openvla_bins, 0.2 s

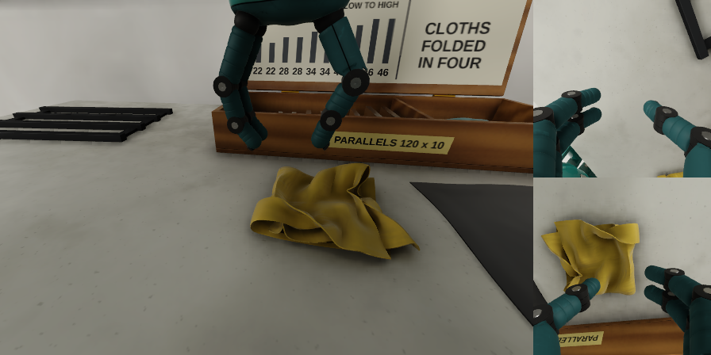R 20 -45 213, 4 87 49, -97 -9 23, 46, tips 0 -32 145, 12 31 146, -12 31 147. L -340 -130 220, -1 87 49, 62 -38 69, 44, tips 0 31 146, 12 -30 147, -12 -29 147. Base. Head 8 30. Camera 154, 0 -87 -50

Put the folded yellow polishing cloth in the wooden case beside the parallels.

129 134 131 128 125 128 92 128 128 128 128 128 128 128 128 128 128 128 128 128 128 128 88 128 128 128 128 128 128 128 128 128 128 128 128 128 128
